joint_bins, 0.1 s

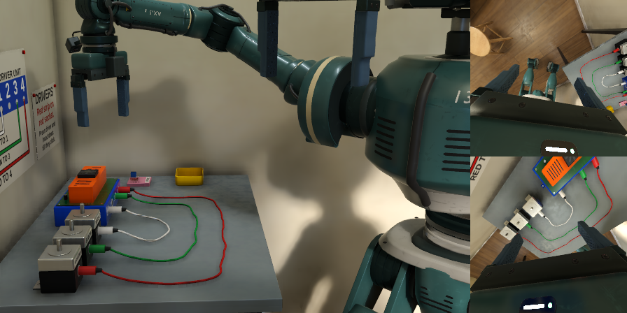R joints -1 116 7 84 -65 98 -110, 366 -539 251, 0 1 -100, -95 -30 0, 110. L joints 125 4 -83 57 -64 115 -118, 447 4 382, 0 0 -100, 0 -100 0, 110. Torso joints 351. Base. Camera 923 340 438, -70 -66 -26, -69 73 0

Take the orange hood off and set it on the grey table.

132 125 120 126 125 125 145 255 128 128 128 128 128 128 128 255 128 128 128 128
